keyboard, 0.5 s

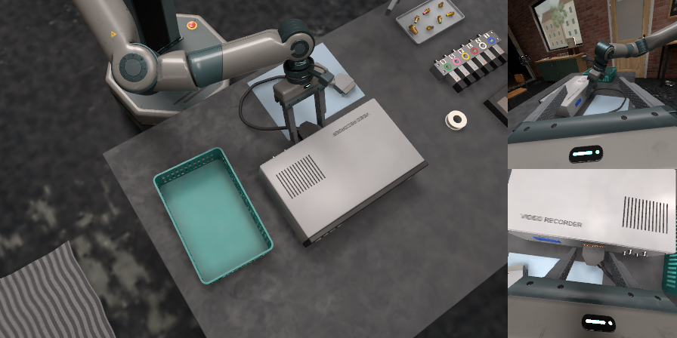R 194 918 422, 25 88 -40, -84 0 -54, 76. L 307 737 692, -50 10 -86, -86 4 51, 128. Camera 974, 6 95 32, 100 -6 0

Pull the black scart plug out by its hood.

R> d1 f4 s2
